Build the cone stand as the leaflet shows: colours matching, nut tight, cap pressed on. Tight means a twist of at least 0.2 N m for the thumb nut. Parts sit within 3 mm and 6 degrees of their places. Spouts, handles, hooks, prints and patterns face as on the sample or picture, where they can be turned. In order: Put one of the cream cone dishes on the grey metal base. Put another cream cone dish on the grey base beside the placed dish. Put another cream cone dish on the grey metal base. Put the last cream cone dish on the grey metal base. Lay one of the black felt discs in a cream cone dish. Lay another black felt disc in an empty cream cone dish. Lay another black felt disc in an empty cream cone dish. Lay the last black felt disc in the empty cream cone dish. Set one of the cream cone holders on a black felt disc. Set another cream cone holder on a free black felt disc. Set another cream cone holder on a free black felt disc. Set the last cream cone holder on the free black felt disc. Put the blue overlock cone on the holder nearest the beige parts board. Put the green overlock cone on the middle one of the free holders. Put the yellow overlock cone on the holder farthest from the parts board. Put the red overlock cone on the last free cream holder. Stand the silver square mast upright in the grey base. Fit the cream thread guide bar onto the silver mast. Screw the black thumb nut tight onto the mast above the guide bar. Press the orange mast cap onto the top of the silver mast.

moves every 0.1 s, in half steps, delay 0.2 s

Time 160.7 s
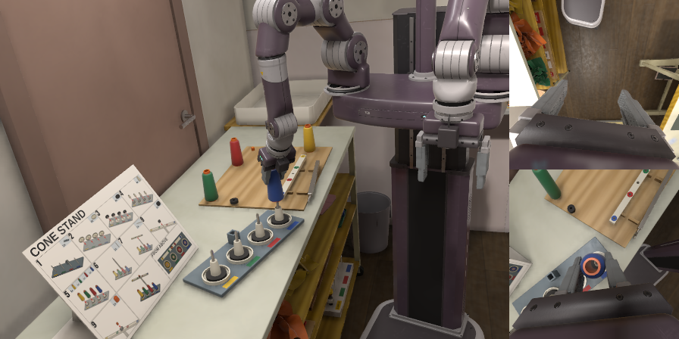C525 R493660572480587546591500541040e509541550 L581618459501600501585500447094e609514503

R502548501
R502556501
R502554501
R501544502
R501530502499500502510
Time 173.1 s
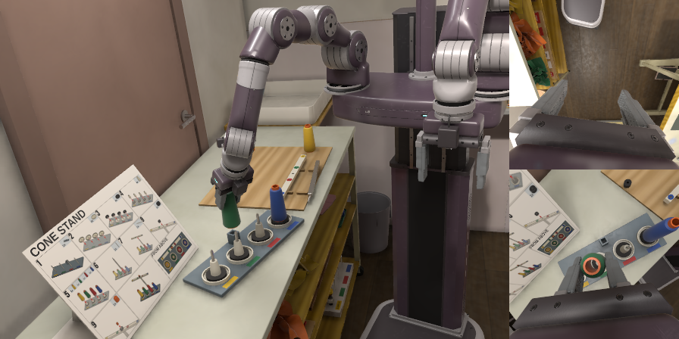C525 R463653532472587542583500556040e506547538 L581618459501600501585500447094e609514503

R510520503500498500500
R506520502
R504520501
R502522501
R502534501
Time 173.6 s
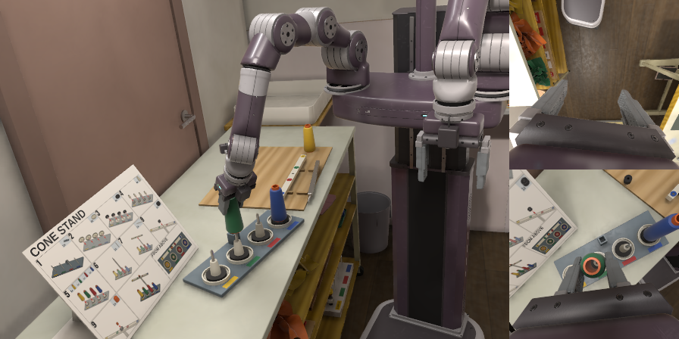C525 R464658532472587542583500556040e506550537 L581618459501600501585500447094e609514503

R502546501
R502556501
R501558502
R503548503
R504532501500500500510
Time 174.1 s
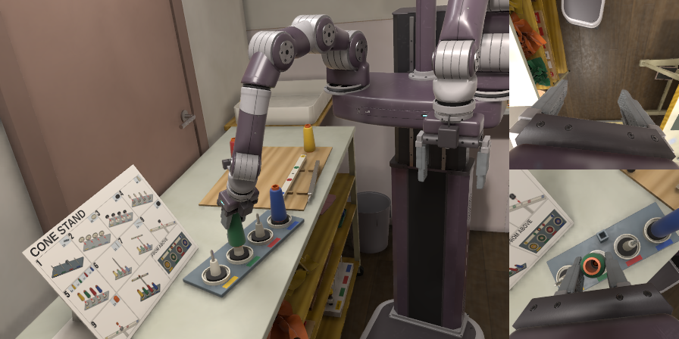C525 R464670532472586542583500556040e504559535 L581618459501600501585500447094e609514503

R504514501
hold
hold
hold
hold
R499478502
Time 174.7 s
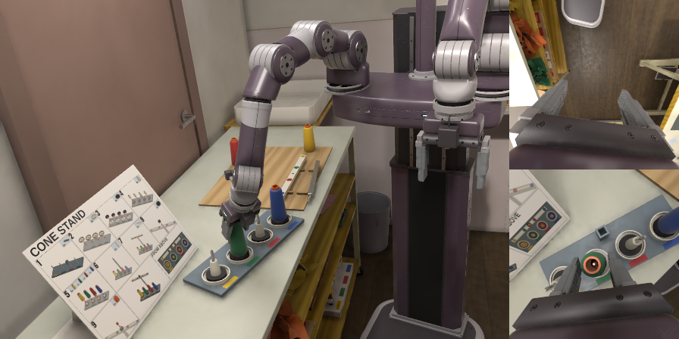C525 R464676532472586542583500556050e503566534 L581618459501600501585500447094e609514503

R501454502
R501424504
R501406513500502500505
R499406539502506501500
R497422570504510501500
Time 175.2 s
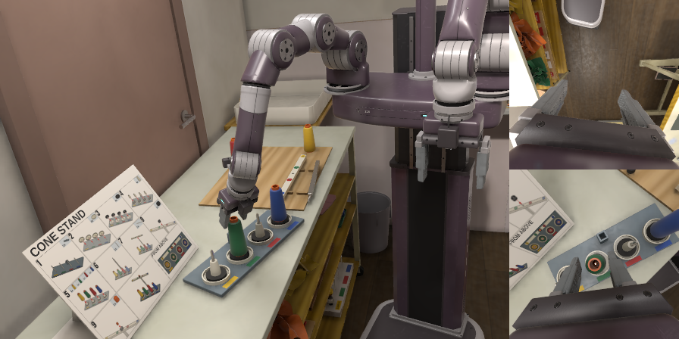C525 R464665532472587541583500556051e504558535 L581618459501600501585500447094e609514503

R493452596506512502500
R491478612505514504500
R491492618505514504500
R493496619506514502500
R494498617508514502500
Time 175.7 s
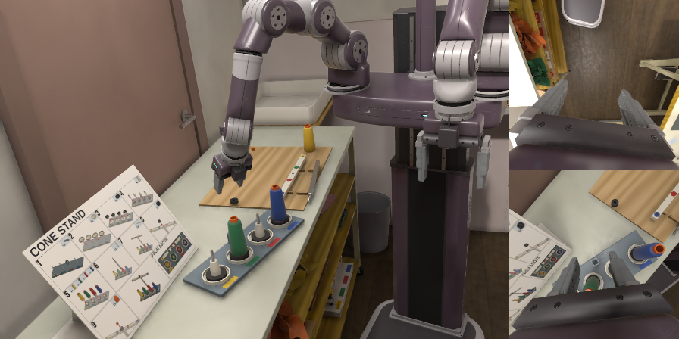C525 R462651554474585546588501548055e503541547 L581618459501600501585500447094e609514502

R494498617508514502500
R495498619507516504500
R495496619505516504500e467498563 Le498504499
R499498618506514502500
R504498618508514502500
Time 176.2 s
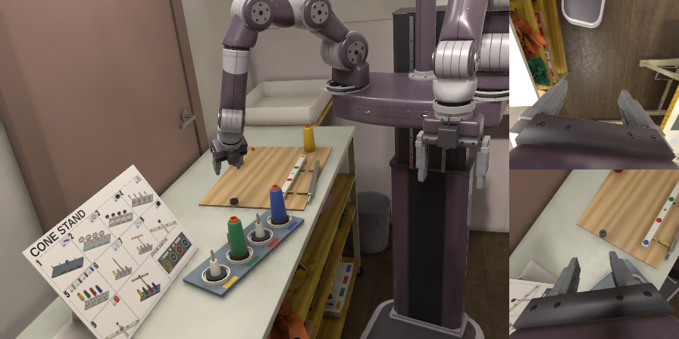C525 R460651585479582553593500536055e496539563 L581618459501600501585500447094e609514502

R510498617508516502500
R517496615508516502500
R525496615508516502500
R532496613508516502500
R541498612508516502500
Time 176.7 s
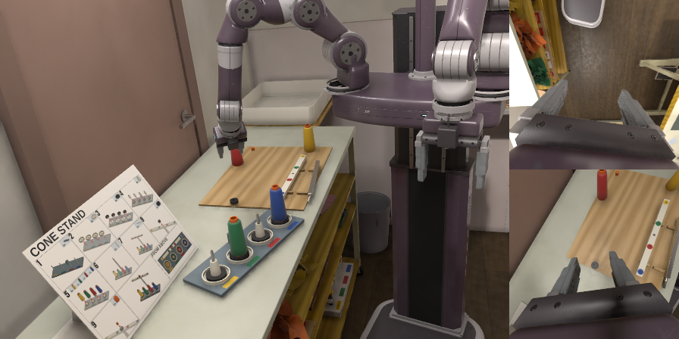C525 R461651615486579560597500523055e490539581 L581618459501600501585500447094e609514503

R546498609508514502500
R553496607508516502500
R560496602508516500500
R568496598508516500500
R573498596506514500500
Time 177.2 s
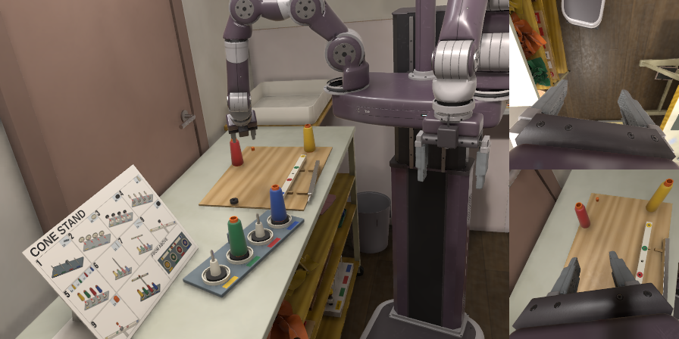C525 R472651644494575566600500509055e492540601 L581618459501600501585500447094e609514502

R578498591506516500500
R581496588508516500500
R584496584508514500500e534506572 Le500502500
R587498583506514500500
R587498581506514500500
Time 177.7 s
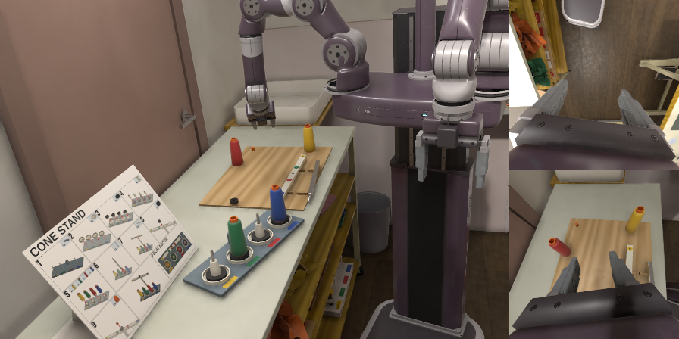C525 R491650668503571570600500496055e499541620 L581618459501600501585500447094e609514502

R587498581506516500500
R587498581506516500500
R587498581507514498500
R585502580507514498500
R582512577507514498500
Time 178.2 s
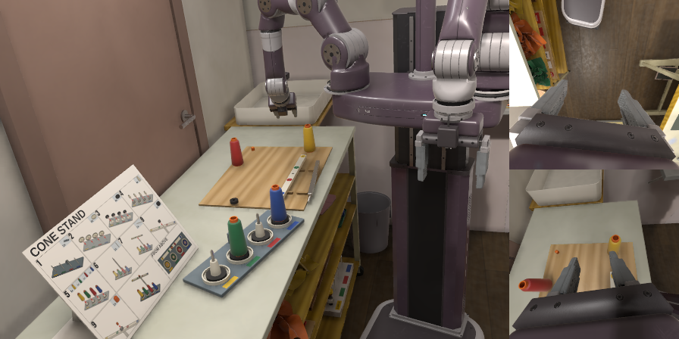C525 R513650690513568572599500483055e512543638 L581618459501600501585500447094e609514502

R569538563506512500500
R551562546504508499500
R528564525502504499500
R510550509
R504526501
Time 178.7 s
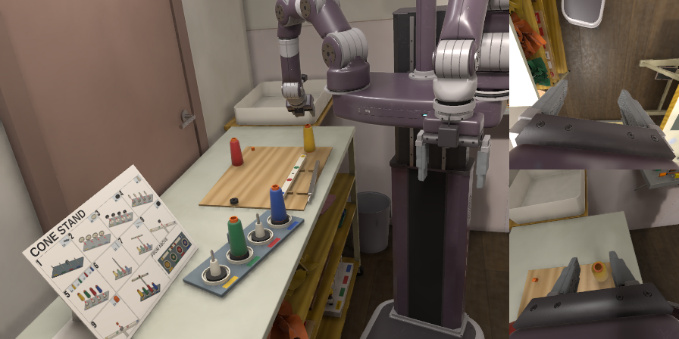C525 R531660707521565573596500473055e524553652 L581618459501600501585500447094e609514502

hold
R503498497
hold
hold
hold
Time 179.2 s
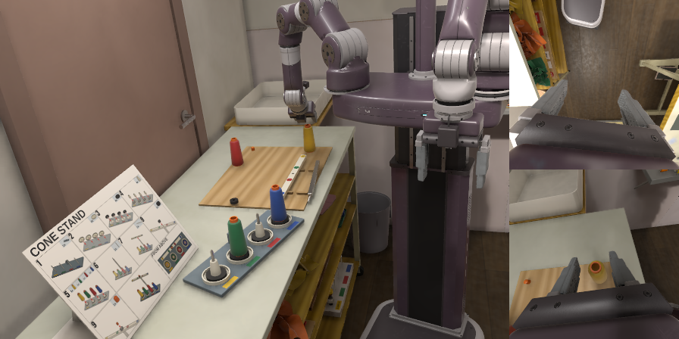C525 R531665707521564574596500473055e525560654 L581618459501600501585500447094e609514502

hold
hold
R501498498
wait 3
R501518498
R501536498
R501550498
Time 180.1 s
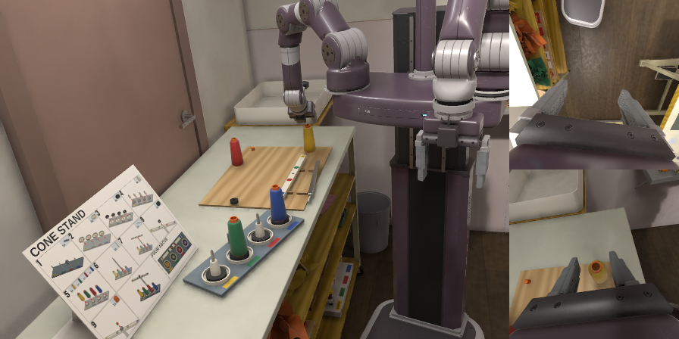C525 R531665707521564574596500473055e524560654 L581618459501600501585500447094e609514503

R501554498
R501550498
R501540498
R502522499
hold
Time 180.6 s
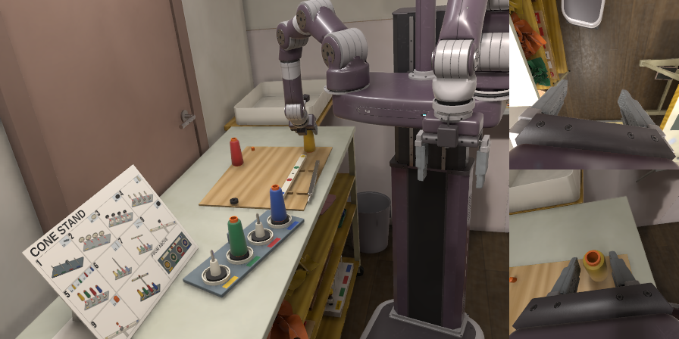C525 R531679707521564574596500473055e523572655 L581618459501600501585500447094e609514503

hold
R501496498500500500496
R501498498
hold
R502498499502500501496
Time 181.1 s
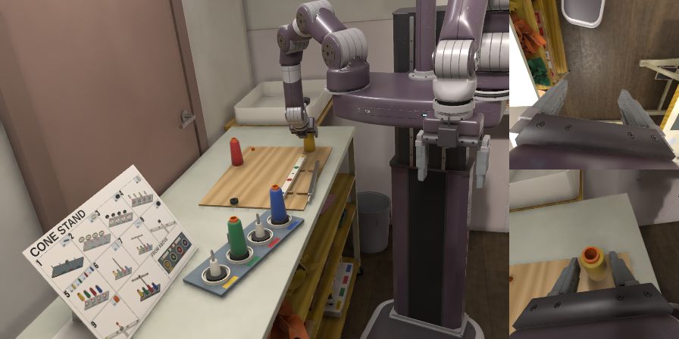C525 R531681707521564574596500473051e523575656 L581618459501600501585500447094e609514502

hold
R501498498500500500496
hold
R502498499499500502496
hold
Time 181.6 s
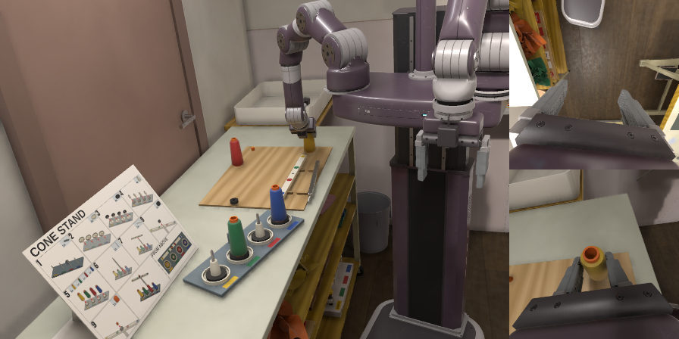C525 R531681707521564574596500473043e523575656 L581618459501600501585500447094e609514503

R502498499500500500496
hold
hold
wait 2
R499478498
R492458491500498500500
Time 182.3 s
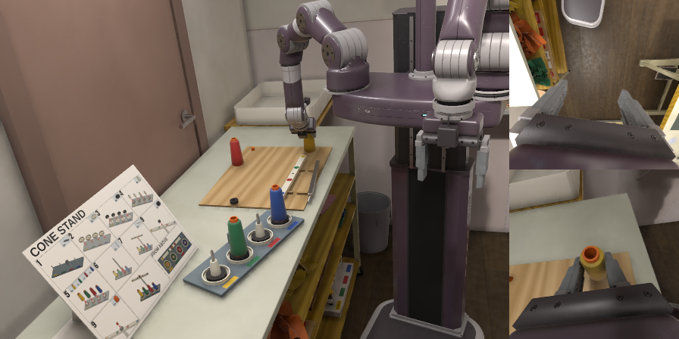C525 R531681707521564574596500473040e523575656 L581618459501600501585500447094e609514503

R465456469500490500500
R438466447500482500500
R419474433502478501500
R413480427500476500500e449482438
R411480427500474500500e454482427
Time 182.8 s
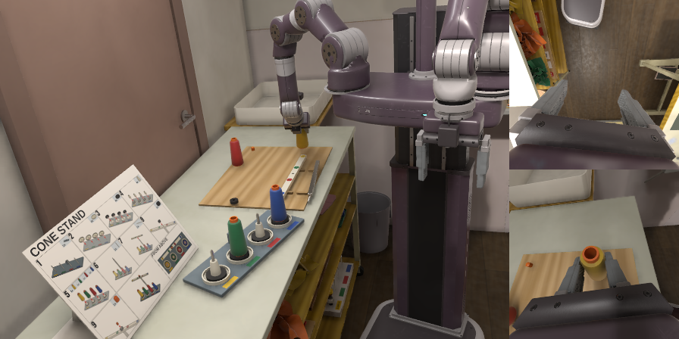C525 R521672699514564575598500482040e518567651 L581618459501600501585500447094e609514503

R413480425500474500500e459482426
R415480426500474500500e456482429
R413480425500474500500
R411480427499474502500
R411482425499474502500
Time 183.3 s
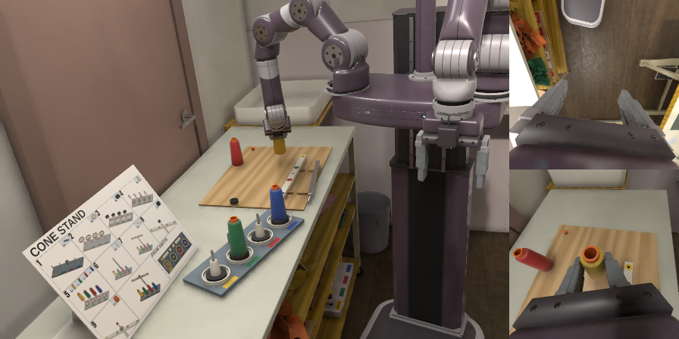C525 R498667679497564577600499504040e506562633 L581618459501600501585500447094e609515503

R414482423500474500500
R414480421500474500500
R417480418499474502500
R422478415499474502500
R430478411500472500500
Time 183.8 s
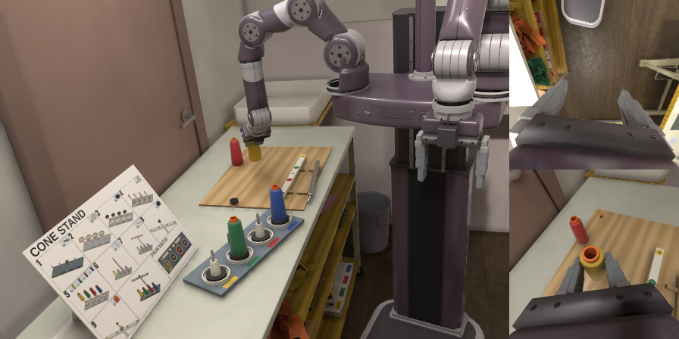C525 R475663659479564574596500527040e496558615 L581618459501600501585500447094e609514503

R435478407498472499500
R441478400498472499500
R447478395499472502500
R455478394499472502500
R464478392500472500500
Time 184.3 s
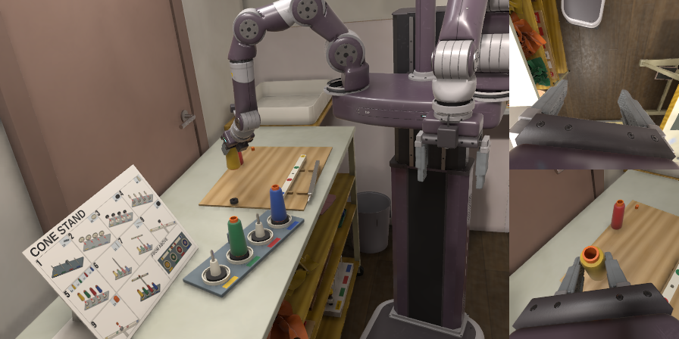C525 R457657634462564567587500550040e492553596 L581618459501600501585500447094e609514503

R474478388500472500500
R479478386500472500500
R487478386498472499500
R493478386498474499500
R496480384499474502500
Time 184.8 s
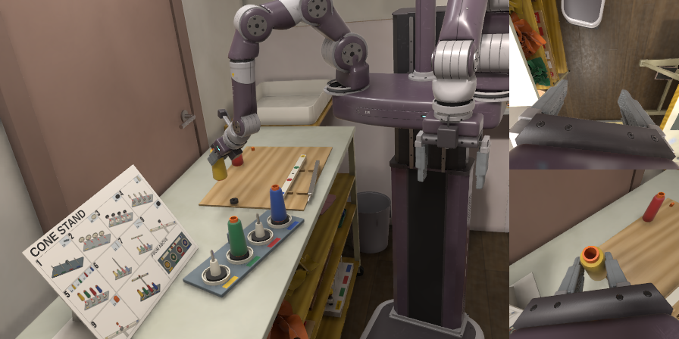C525 R449652604447564556572499569040e495548578 L581618459501600501585500447094e609514503

R498480383499474502500
R500480384498474499500
R500480384498474499500
R500478384500474500500
R500478384500474500500
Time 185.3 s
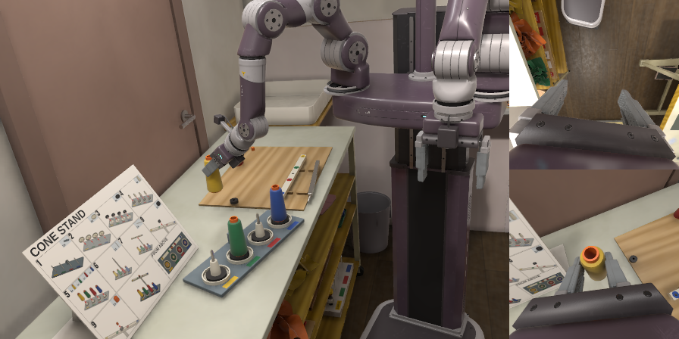C525 R448647573436564542554500584040e502544561 L581618459501600501585500447094e609514503

R500480384498474499500
R501480382498474501500
R501480382499474502500
R501478382500474500500
R502482382498474499500
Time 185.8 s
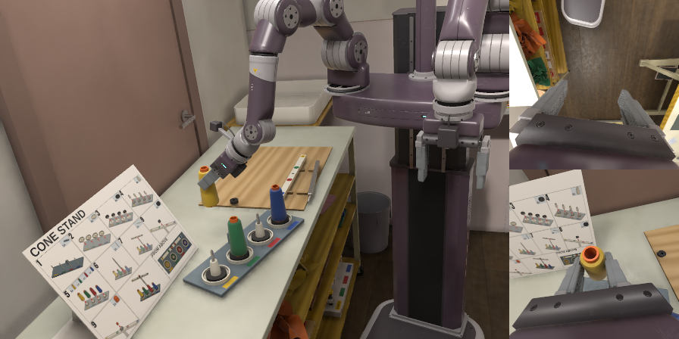C525 R448642542428564526534500594040e510542549 L581618459501600501585500447094e609514503

R501492386498474499500
R502524405500478500500
R501552430500484500500
R501558461498490501500
R502548486
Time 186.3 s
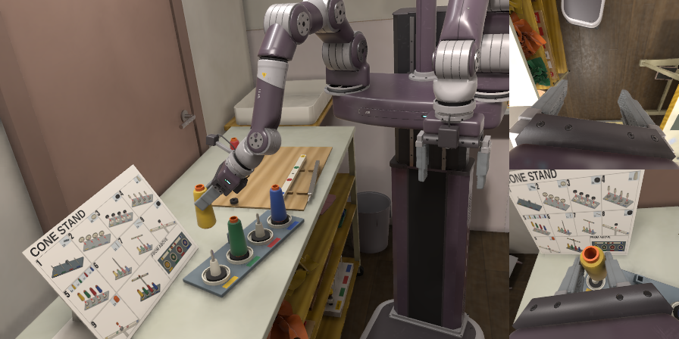C525 R449643514424564511514499599040e514546539 L581618459501600501585500447094e609514503

R502528499
hold
hold
hold
hold
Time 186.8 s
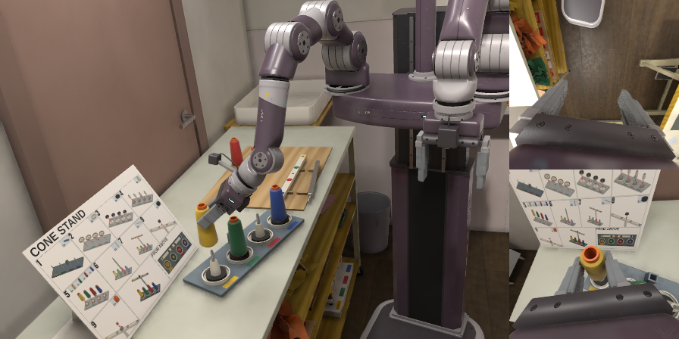C525 R449652511424564508510500599040e514555535 L581618459501600501585500447094e609514503

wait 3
R503496505
hold
R501498502
hold
hold
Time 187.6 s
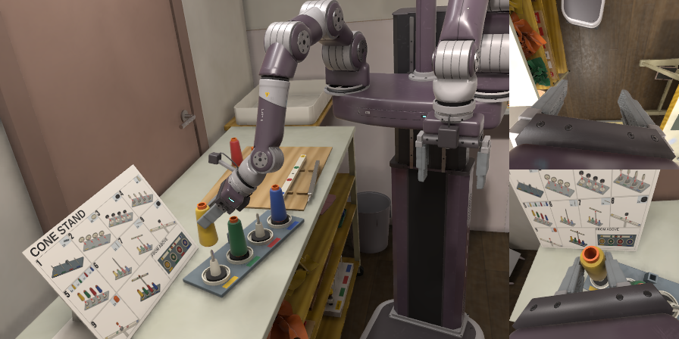C525 R449652511424564508510500599040e514555535 L581618459501600501585500447094e609514503

hold
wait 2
R504508501
R504518499
R504522499
R504522501
